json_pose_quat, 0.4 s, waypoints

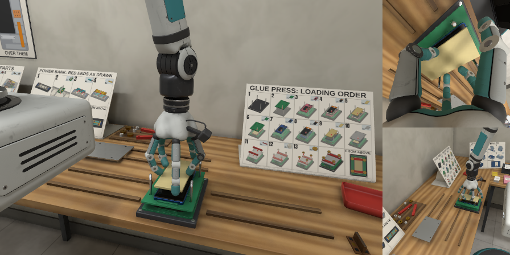R 378 -164 87, 0 0 -100, 1 100 0, 58, tips 0 -37 146, 89 -29 145, 20 31 146, -20 31 146, -89 -29 145. Base. Camera -93 -298 361, 93 19 -32, 22 -98 4
{"arm": {"position": [0.378, -0.164, 0.087], "rotation": [0.001, -0.003, -1.000, -0.002], "gripper": 0.058, "thumb": [0.000, -0.037, 0.146], "index": [0.089, -0.029, 0.145], "middle": [0.020, 0.031, 0.146], "ring": [-0.020, 0.031, 0.146], "little": [-0.089, -0.029, 0.145]}, "base": [0.000, 0.000, 0.000]}

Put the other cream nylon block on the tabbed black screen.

{"arm": {"position": [0.377, -0.165, 0.083], "gripper": 0.043, "thumb": [0.000, -0.028, 0.144], "middle": [0.018, 0.024, 0.144], "ring": [-0.018, 0.024, 0.144]}}
